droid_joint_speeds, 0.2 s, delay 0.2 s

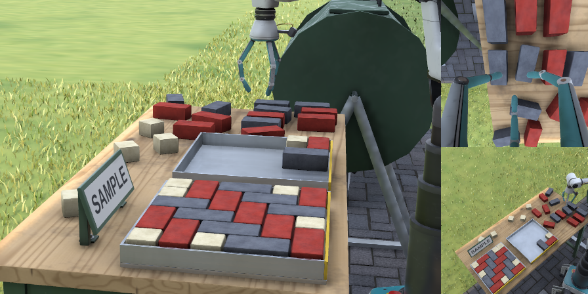R joints 111 97 -117 132 83 -85 -2, 368 -460 86, 0 1 -100, 78 63 1, 66, tips 0 -39 199, 34 20 200, -34 20 200. Torso joints 342. Base. Camera 905 1600 518, -19 -94 -28, -98 19 2

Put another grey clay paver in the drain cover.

[0.07, 0.05, -0.15, -0.05, -0.08, 0.06, -0.08, 0.62, 0.000, 0.000, 0.000, 0.000, 0.000, 0.000, 0.000, 0.000, 0.000, 0.003, 0.000, 0.000, 0.00]
